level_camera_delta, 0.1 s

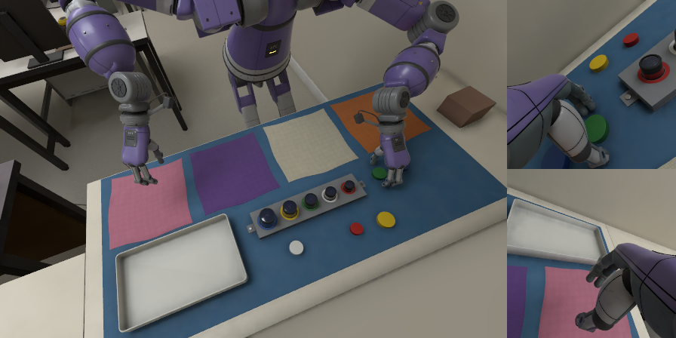R -320 536 351, 1 100 0, -19 0 -98, 50, tips 15 14 125, 24 79 126, 6 79 126, -10 40 66. L 336 659 384, 0 100 0, -26 0 97, 63, tips 15 -8 125, 24 -86 125, 7 -86 125, -10 -40 66. Base. Camera 674, -7 84 53, 100 9 0

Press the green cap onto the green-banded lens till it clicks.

R500500500500500500501t500500500i500500500r500500500 L500500500500500500495t500496500i500505500m500505500r500500499 B500500500
